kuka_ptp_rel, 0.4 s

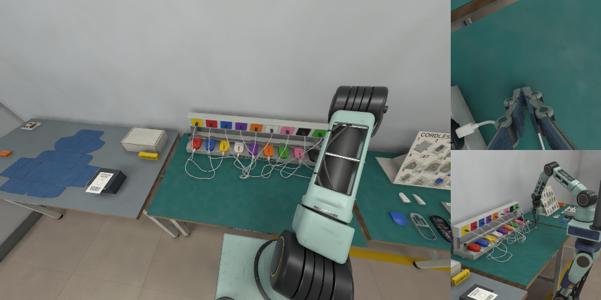R joints 17 59 -17 89 11 31 63, 499 -311 32, -2 -16 -99, -99 15 0, 6. Torso joints 437. Base. Camera -4 147 770, 64 9 -76, 14 -99 0

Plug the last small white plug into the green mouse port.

PTP_REL {A1 0.14, A2 0.33, A3 0.18, A4 -0.32, A5 0.06, A6 -0.28, A7 -0.15}
GRIP(8.9)
